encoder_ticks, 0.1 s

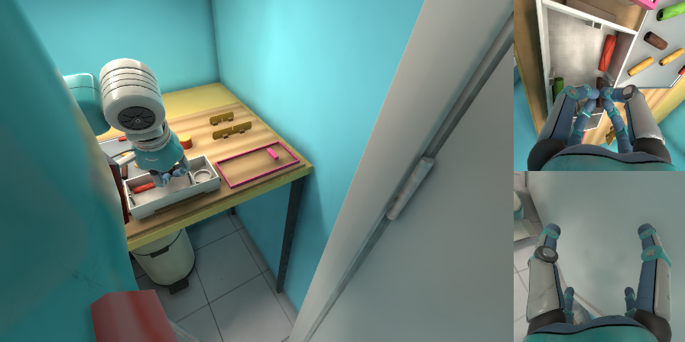R joints -28 7 8 64 110 -28 -46, 189 -365 689, 73 16 -66, 38 -91 20, 126, tips 0 -73 123, 72 0 123, 0 72 123, -72 0 123. L joints -28 35 -7 128 7 -92 -24, 200 453 906, 11 35 -93, -77 62 14, 12, tips 0 10 120, 9 0 120, 0 -15 122, -14 0 122. Torso joints 637. Base. Head 52 43. Camera 126 64 1236, 45 57 -68, 78 -62 0
1727,2124,2144,2781,3303,1727,1527,126,0,-73,123,72,0,123,0,72,123,-72,0,123,1730,2445,1973,3503,2130,1001,1777,12,0,10,120,9,0,120,0,-15,122,-14,0,122,637,0,0,2048,2634,2538

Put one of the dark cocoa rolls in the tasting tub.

1727,2124,2144,2781,3302,1727,1527,126,0,-73,123,72,0,123,0,72,123,-72,0,123,1730,2445,1973,3501,2132,1003,1777,13,0,15,122,15,0,122,0,-14,121,-14,0,122,637,0,0,2048,2633,2537
